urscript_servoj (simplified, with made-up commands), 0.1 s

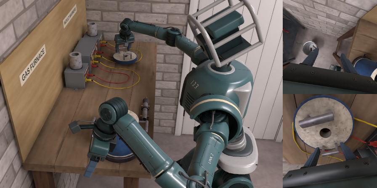R joints 90 59 -88 41 72 -75 44, 543 -668 53, 18 -34 -92, 87 49 -1, 66. L joints 76 80 -44 109 -95 105 34, 420 435 204, 35 7 -93, 17 -99 -1, 71. Torso joints 316. Base. Camera 191 1064 887, 11 -83 -55, -99 -15 3
right: servoj([1.5625, 1.0300, -1.5324, 0.7145, 1.2605, -1.3074, 0.7749])
right: rq_move(102)
left: servoj([1.3276, 1.4022, -0.7653, 1.9029, -1.6554, 1.8303, 0.5995])
left: rq_move(91)
set_torso([0.316])
set_base([0.000, 0.000, 0.0000])

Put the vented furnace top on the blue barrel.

right: servoj([1.5527, 1.0221, -1.5296, 0.6989, 1.2630, -1.2957, 0.7694])
set_base([0.000, 0.000, -0.0001])
